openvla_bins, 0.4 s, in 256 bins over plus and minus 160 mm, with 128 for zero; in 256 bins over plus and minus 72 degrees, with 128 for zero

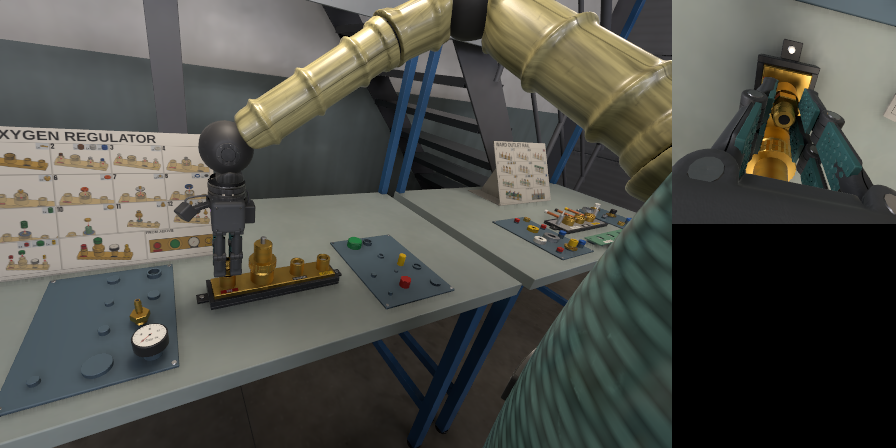R -218 77 610, -15 88 44, -37 -47 80, 25. Camera 1334, 14 -88 -45

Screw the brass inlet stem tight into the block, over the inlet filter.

128 128 128 116 203 165 29
